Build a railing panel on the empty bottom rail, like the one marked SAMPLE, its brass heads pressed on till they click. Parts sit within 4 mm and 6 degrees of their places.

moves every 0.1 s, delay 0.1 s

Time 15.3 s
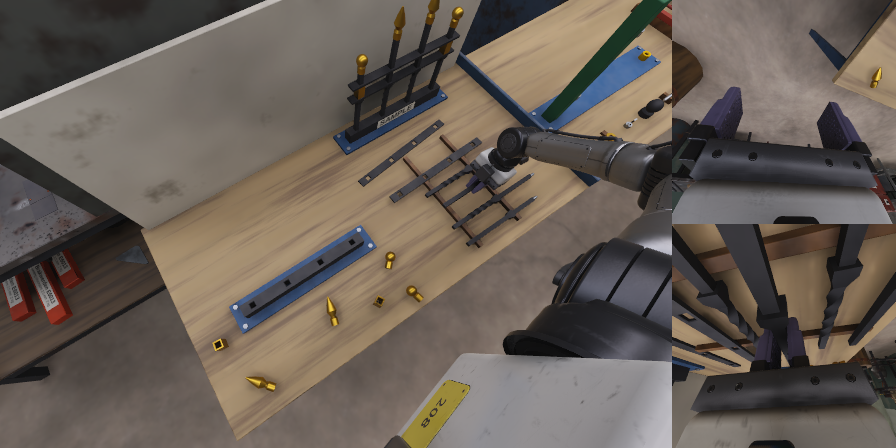C569 R600700359476596485555501417012e634601309 L394647181500600500571500571094e431611109 E455569

hold
R500499500
hold
R499498500
R495495498500499500500
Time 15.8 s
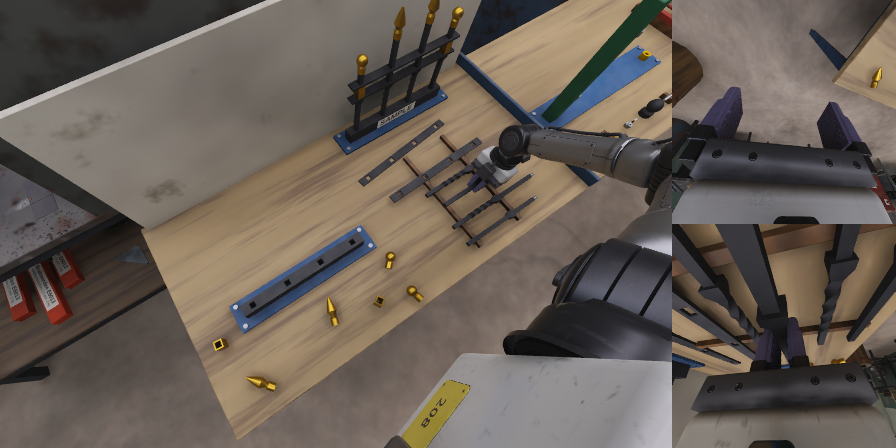C569 R600699358476596485555500417012e634600309 L394647181500600500571500571094e431611109 E455569

R488491495501496501500
R477489489501490501500
R467490483501485501500
R461491479503482500500
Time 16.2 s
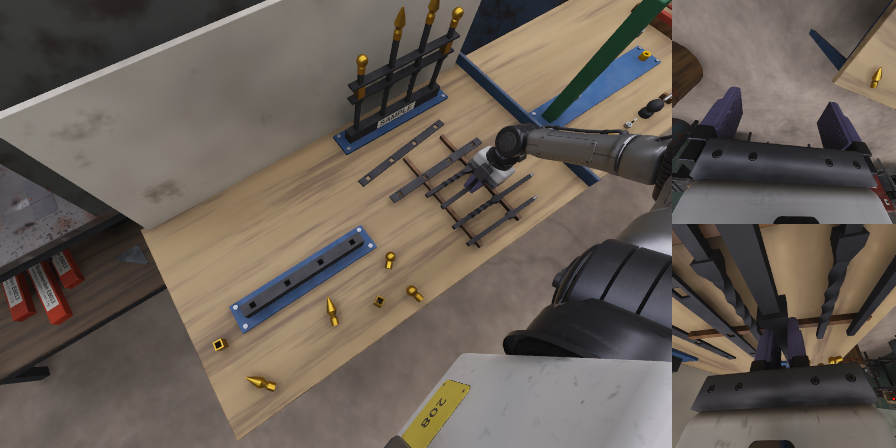C569 R593696355477596484563502422012e635596311 L394647181500600500571500571094e431611109 E455569

R460491478505481500500
R461491477507482499500
R461491477508482499500
R461491476508483498500
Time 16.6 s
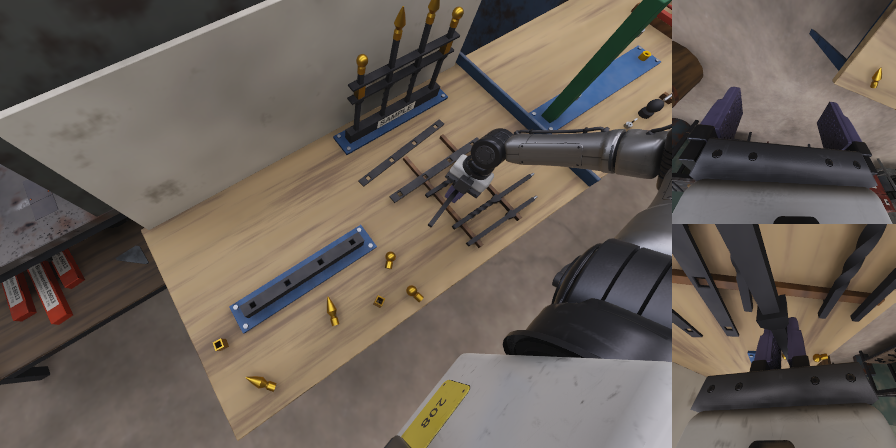C569 R579693347482597485579506440012e634594313 L394647181500600500571500571094e431611109 E455569

R461491476509483498500
R460490476510483498500
R460490475511484499500
R460489475512485499500
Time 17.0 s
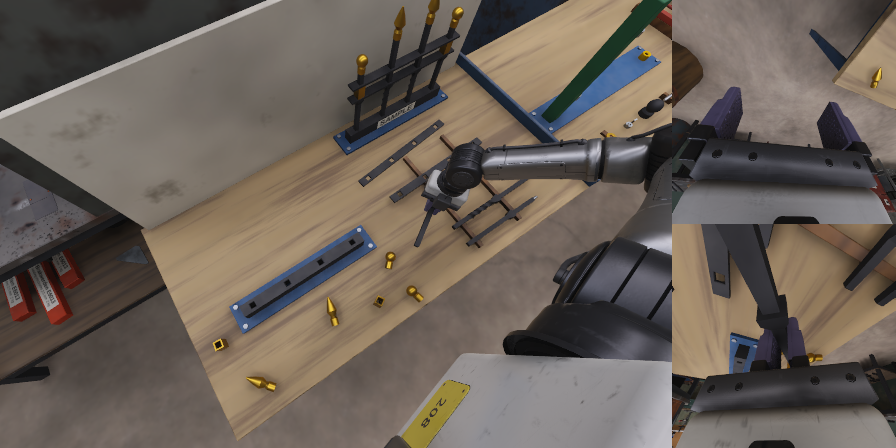C569 R560689335488599496593510465012e630601313 L394647181500600500571500571094e431611109 E455569

R460489474512485499500e489533490
R459488475513485499500
R459488475513485499500
R458487475514486499500
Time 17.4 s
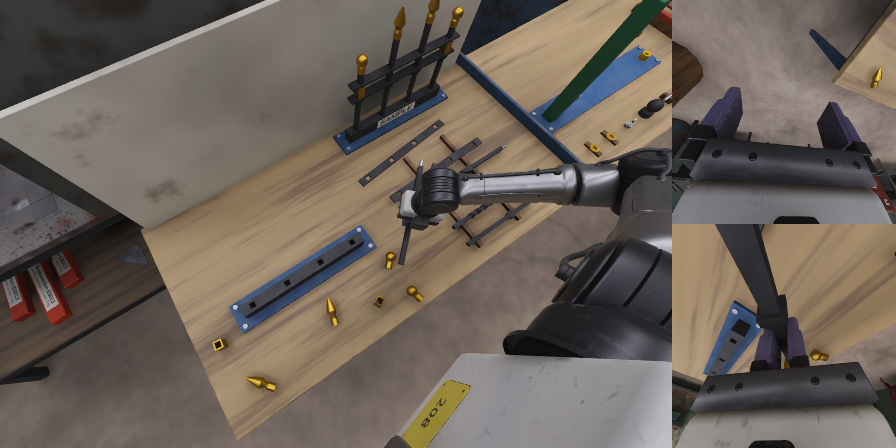C569 R543684324489599512599513489012e624615309 L394647181500600500571500571094e431611109 E455569

R457487474514487500500
R456487473515487501500
R456486473515487501500e465539485
R455486474515488501500
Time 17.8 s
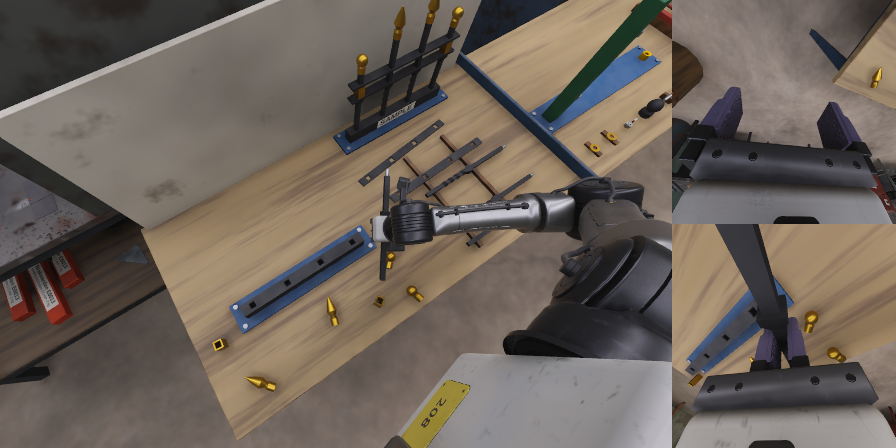C569 R525679313485594530599512511012e612631305 L394647181500600500571500571094e431611109 E455569

R453486473515489502500
R452486473516489503500
R451485473516489503500
R450486474516489503500
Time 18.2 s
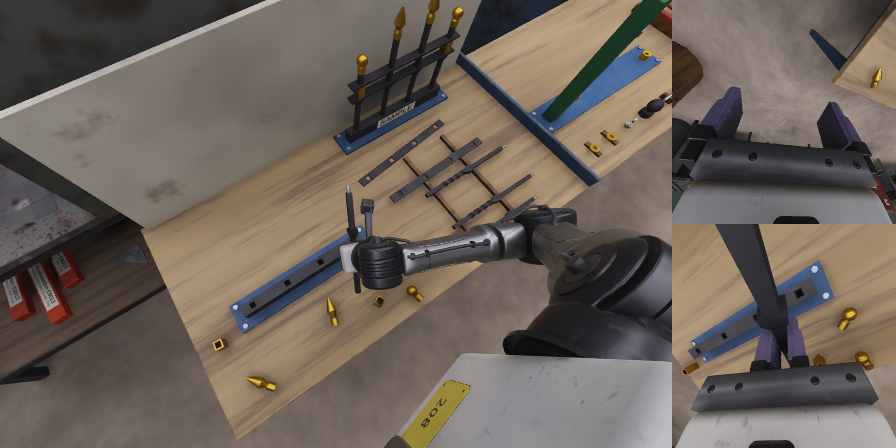C569 R506673302476585547595510530012e593645299 L394647181500600500571500571094e431611109 E455569

R450486475516490504500
R449487475517491505500
R448487475517492506500
R447489476517492506500
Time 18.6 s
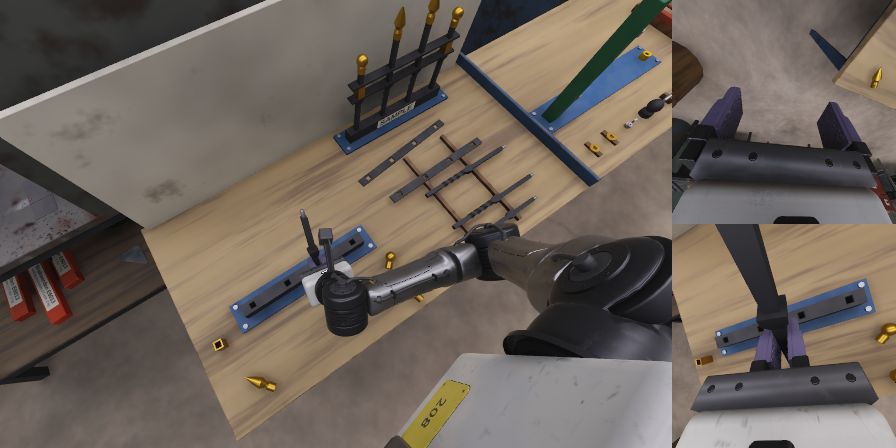C569 R487668293466572560590507543012e577651295 L394647181500600500571500571094e431611109 E455569

R448490478517493507500
R449492480517494508500
R451495482516496509500
R455499484517498509500
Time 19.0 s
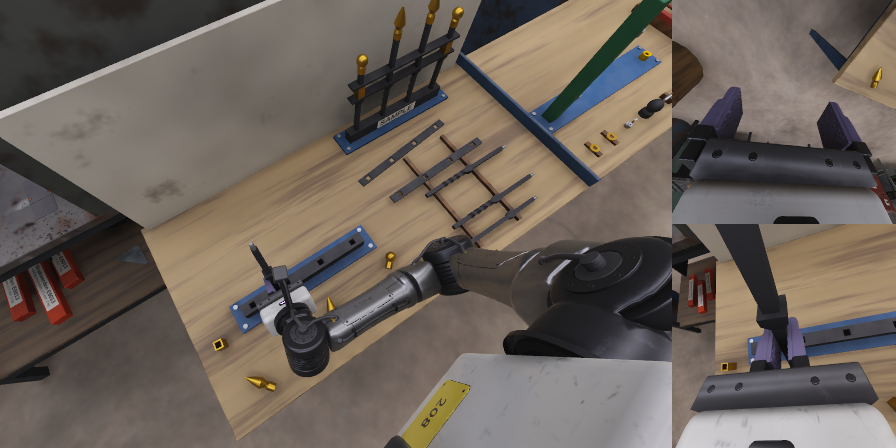C569 R463664282452548573584503554012e553654288 L394647181500600500571500571094e431611109 E455569

R461502487516499508500
R472506492511499505500
R483509497505500502500
R493508500502500501500
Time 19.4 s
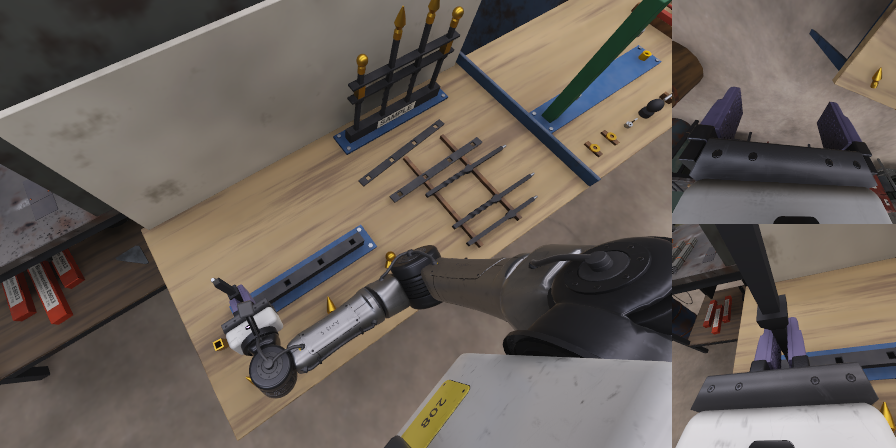C569 R449665278447529580583500555012e543654283 L394647181500600500571500571094e431611109 E455569

hold
hold
hold
R501502501
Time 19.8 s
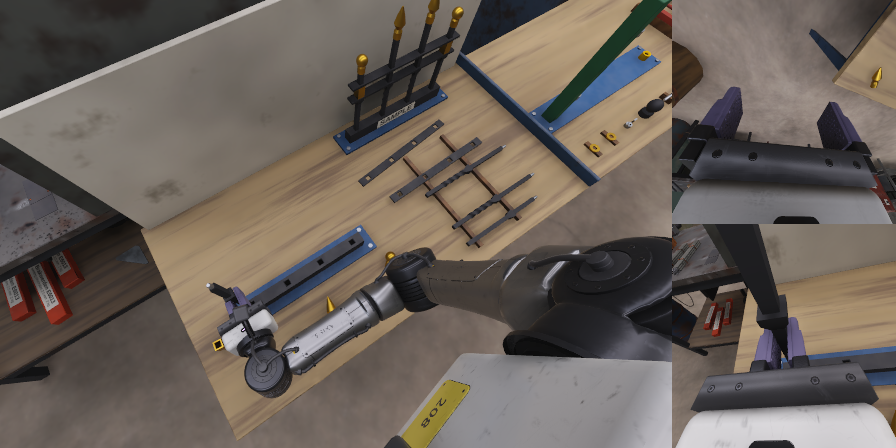C569 R447667277447527580583500555012e541653283 L394647181500600500571500571094e431611109 E455569

R502504502499500500500
R502506502
R501506502
R501506501
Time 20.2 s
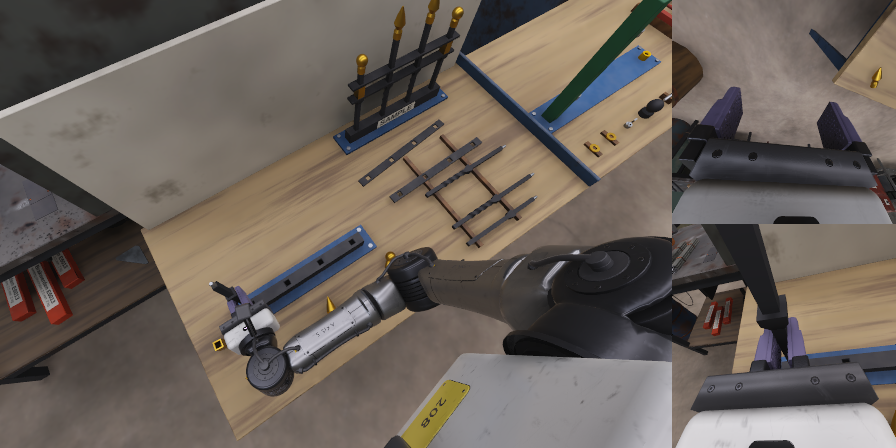C569 R447669278447528580583501555012e542654283 L394647181500600500571500571094e431611109 E455569

R500506500
R500507500
R500508500
R500510500
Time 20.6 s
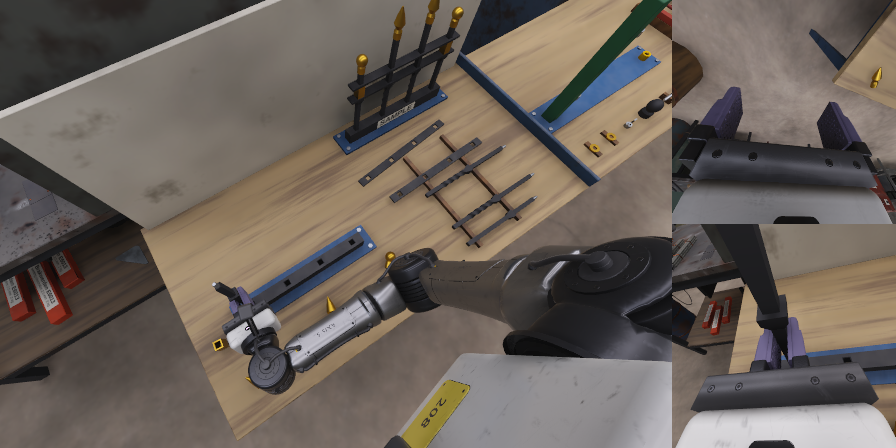C569 R448672278447528580583501555012e543654282 L394647181500600500571500571094e431611109 E455569

R500512500
R500514500500500499500
R500514500
R500512500
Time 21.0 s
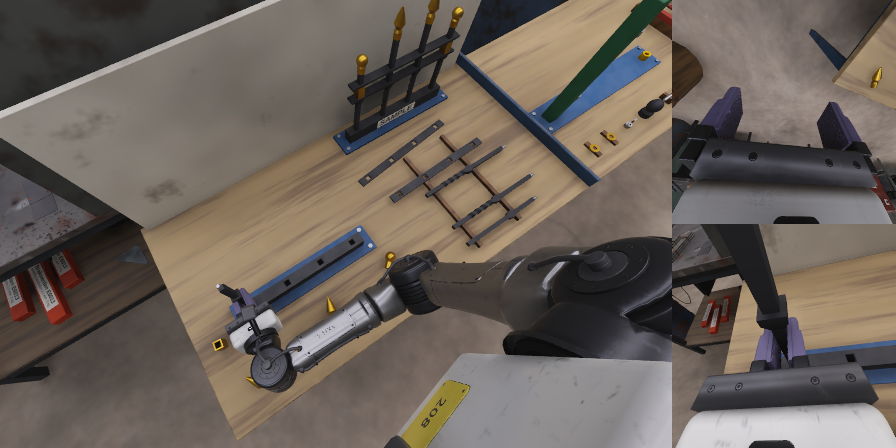C569 R448677278447528580583500555012e543654281 L394647181500600500571500571094e431611109 E455569

R500509500
hold
hold
hold
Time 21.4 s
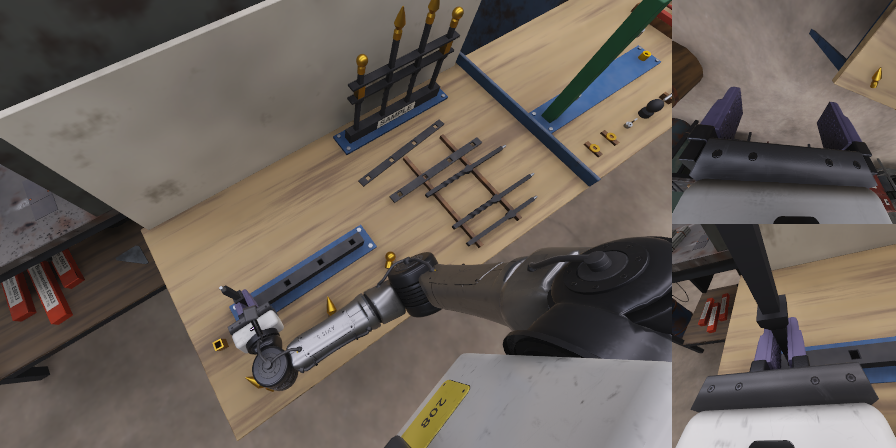C569 R448681278447528580583500555012e543654280 L394647181500600500571500571094e431611109 E455569

R501500499500500500528
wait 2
R501500498
R505498493
R510495487
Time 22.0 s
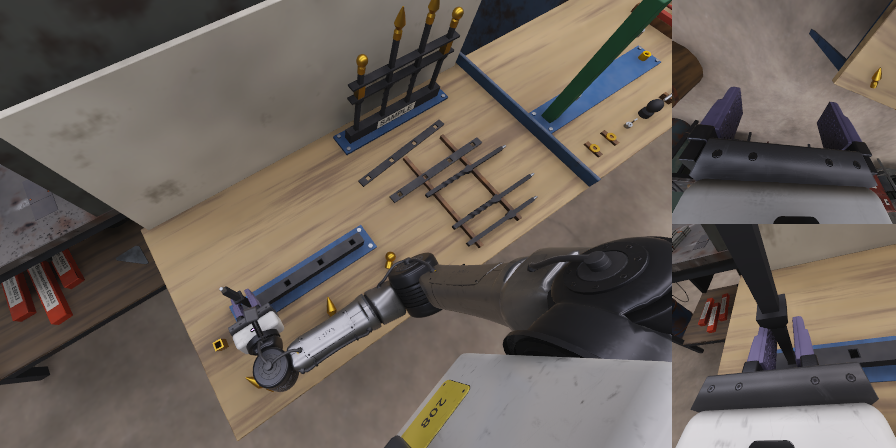C569 R448680277447528580583500555032e543655280 L394647181500600500571500571094e431611109 E455569

R519491478499501500500
R527488474497501501500
R534491485491503502500
R538496503486506502500
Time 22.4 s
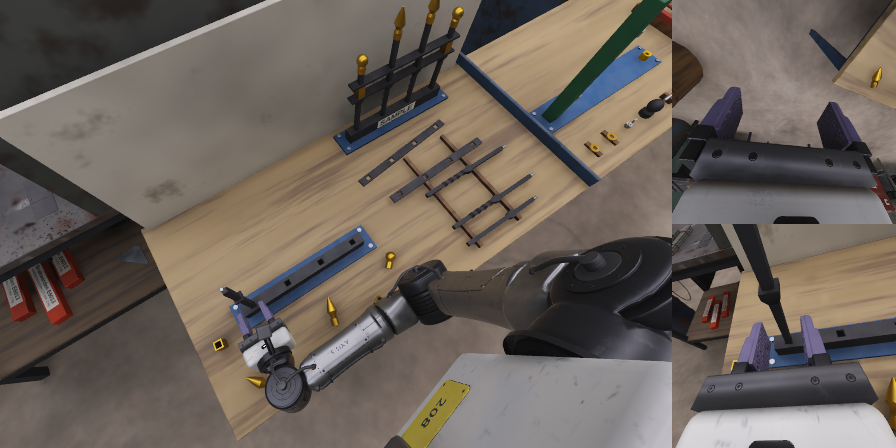C569 R459676269448533579584505554040e551657277 L394647181500600500571500571094e431611109 E455569

R540499517483508501500
R541502521483509500500
R542504524484510499500e538496513
R543506527484511498500e537494515
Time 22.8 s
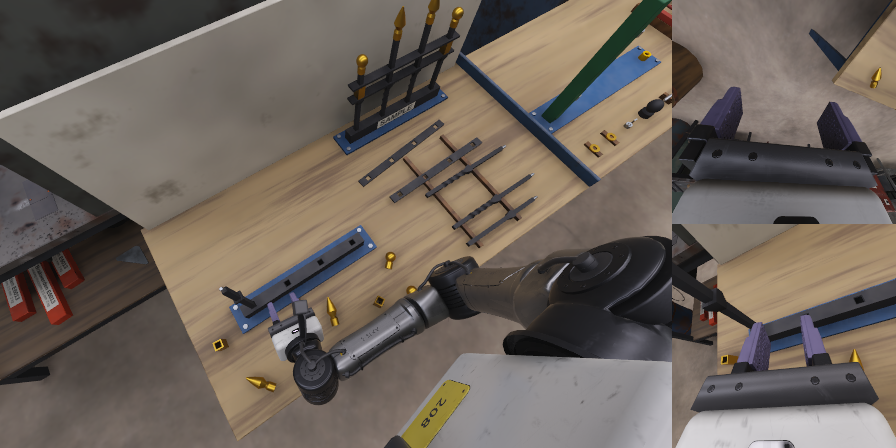C569 R476677276458551575590516540040e567657281 L394647181500600500571500571094e431611109 E455569

R543506531485511497500
R544506532486512497500
R545507534486513497500
R545508535486514497500
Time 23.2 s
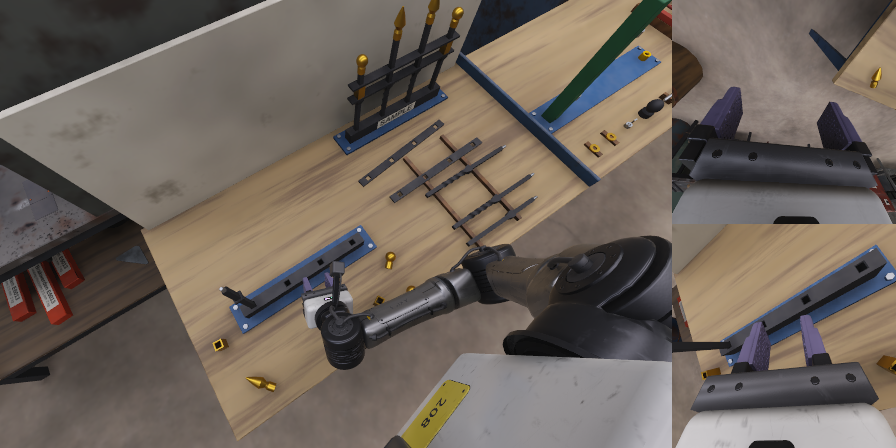C569 R492679288470566569595519523040e580654285 L394647181500600500571500571094e431611109 E455569

R544507537486514497500
R544507538487514497500
R544507538487514497500
R544507538488514497500
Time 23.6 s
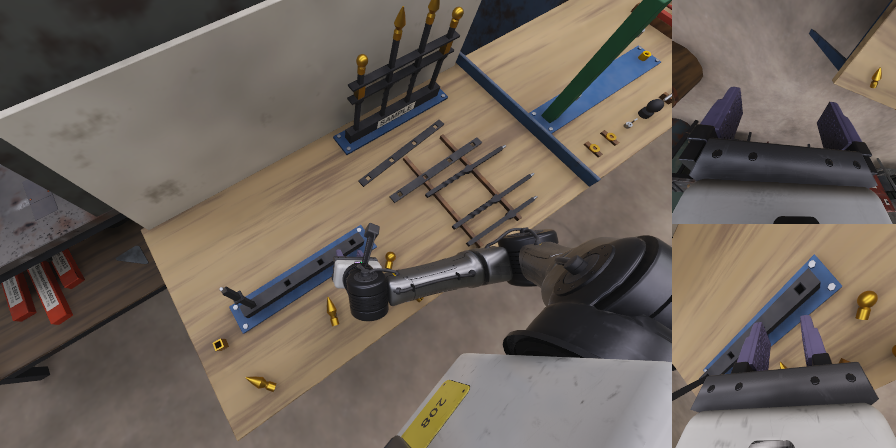C569 R513683305488582557599517497040e599645294 L394647181500600500571500571094e431611109 E455569

R543506539489514498500
R543506539489514498500
R543506539489514498500
R543506539489514499500
